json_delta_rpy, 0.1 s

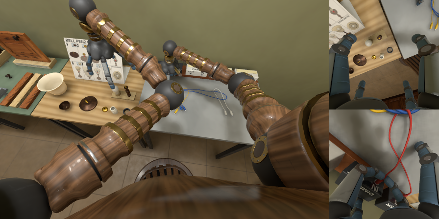R 793 -178 38, 20 -7 -98, 32 95 0, 2, tips 0 -10 163, 116 0 177, 1 11 164, -120 0 175. L 658 166 286, 0 0 -100, 0 -100 0, 195, tips 0 110 179, 110 0 179, 0 -110 179, -110 0 179. Base. Camera 102 -14 800, 47 -8 -88, -18 -98 0

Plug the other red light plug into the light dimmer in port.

{"right": {"position": {"x": -1.3, "y": 0.2, "z": 0.0}, "grip": 0.00}}
